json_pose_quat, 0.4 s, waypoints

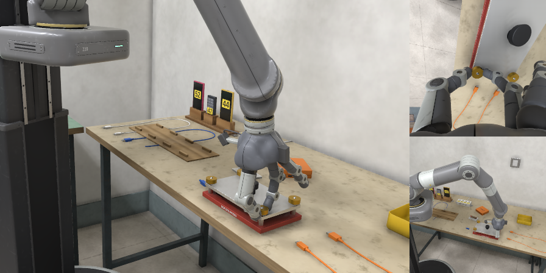R 630 -13 59, 8 15 -99, 26 95 16, 21, tips 0 -24 175, 30 120 161, 0 20 177, -30 120 161. Base. Camera 874 -800 458, -42 86 -30, 89 46 5
{"arm": {"position": [0.630, -0.013, 0.059], "rotation": [0.028, 0.133, 0.988, 0.079], "gripper": 0.021, "thumb": [0.000, -0.024, 0.175], "index": [0.030, 0.120, 0.161], "middle": [0.000, 0.020, 0.177], "ring": [-0.030, 0.120, 0.161]}, "base": [0.000, 0.000, 0.000]}

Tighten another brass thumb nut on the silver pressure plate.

{"arm": {"position": [0.630, -0.013, 0.060], "rotation": [0.022, 0.191, 0.978, 0.077], "gripper": 0.006, "thumb": [0.000, 0.002, 0.164], "index": [0.030, 0.107, 0.169], "middle": [0.000, -0.017, 0.158], "ring": [-0.030, 0.107, 0.169]}}
